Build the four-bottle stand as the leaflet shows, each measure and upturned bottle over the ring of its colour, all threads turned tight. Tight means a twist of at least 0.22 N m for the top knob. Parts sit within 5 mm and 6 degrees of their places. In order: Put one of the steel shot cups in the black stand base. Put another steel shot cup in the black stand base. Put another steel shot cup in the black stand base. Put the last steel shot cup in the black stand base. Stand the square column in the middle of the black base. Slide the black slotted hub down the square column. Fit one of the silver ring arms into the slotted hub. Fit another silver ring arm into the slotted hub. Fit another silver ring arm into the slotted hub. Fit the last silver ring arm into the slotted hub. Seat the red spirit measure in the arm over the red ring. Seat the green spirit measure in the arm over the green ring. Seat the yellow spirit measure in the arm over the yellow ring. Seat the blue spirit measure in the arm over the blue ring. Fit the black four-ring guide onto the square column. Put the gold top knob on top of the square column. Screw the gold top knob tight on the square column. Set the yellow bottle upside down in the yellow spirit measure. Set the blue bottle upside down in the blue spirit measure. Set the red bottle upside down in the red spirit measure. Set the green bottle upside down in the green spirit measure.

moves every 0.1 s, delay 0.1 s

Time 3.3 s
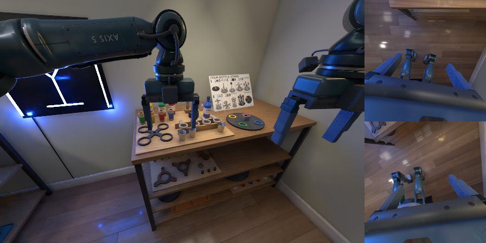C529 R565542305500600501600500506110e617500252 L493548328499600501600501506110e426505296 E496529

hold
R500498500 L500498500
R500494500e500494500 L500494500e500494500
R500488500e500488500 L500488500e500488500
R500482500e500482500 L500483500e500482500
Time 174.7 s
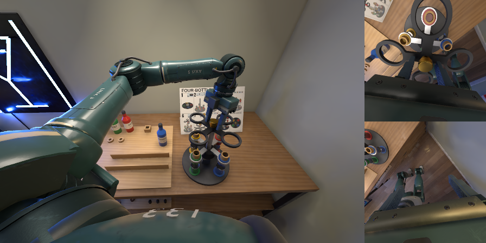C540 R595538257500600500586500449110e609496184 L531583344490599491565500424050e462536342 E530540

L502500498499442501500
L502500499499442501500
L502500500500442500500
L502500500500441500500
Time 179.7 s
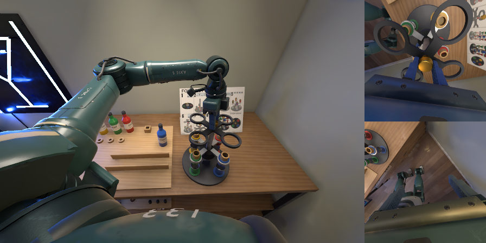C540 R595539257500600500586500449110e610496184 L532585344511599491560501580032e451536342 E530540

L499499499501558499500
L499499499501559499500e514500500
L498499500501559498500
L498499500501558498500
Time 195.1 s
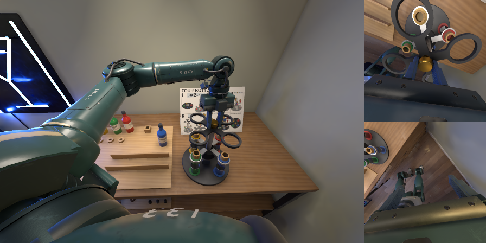C540 R595539257500600500586500449110e610496184 L532585344500599485600502509032e457537342 E530540

L499499501501559498500
L499500501501559497500e508496499
L499500501500559498500
L499500501500559498500
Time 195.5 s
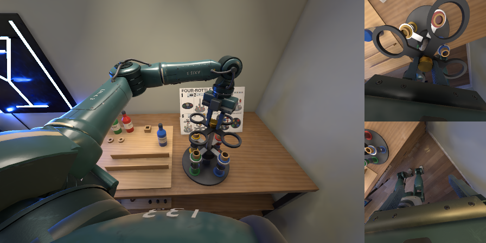C540 R595539257500600500586500449110e610496184 L531585344490599490573501432032e462537342 E530540

L500500501500555499500
L500500500499535499500
L500500500499514499500
hold
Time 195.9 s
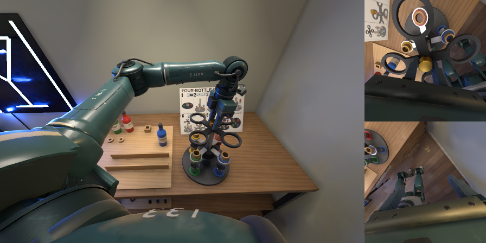C540 R595539257500600500586500449110e609496184 L531585345486599498520500402032e464536342 E530540

hold
L500500500499499500518
hold
L500500500
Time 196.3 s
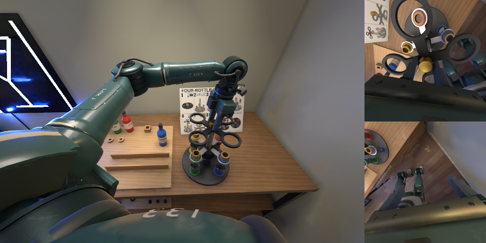C540 R595539257500600500586500449110e609496184 L531585345486599497519500402042e463536342 E530540

hold
L500500500500496500500
L500500499500477500500
L501500499500456500500
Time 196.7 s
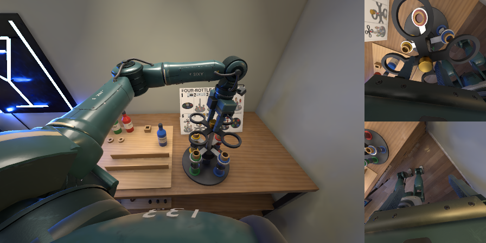C540 R595539257500600500586500449110e609496184 L531585345486599496525500403050e463537342 E530540

L501499499499444500500
L502499499499441501500
L502500498499441501500
L502500499500442501500e489499501
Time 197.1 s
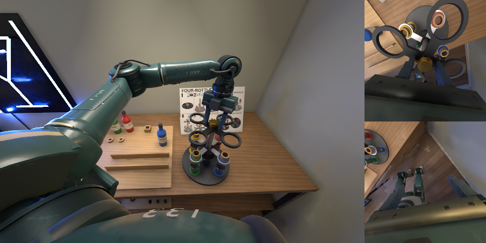C540 R595539257500600500586500449110e610496184 L531584344493599488587500450050e461537342 E530540

L502500499499442501500
L502500500499441501500
L502501500499441501500e486497500
L501500501500441501500
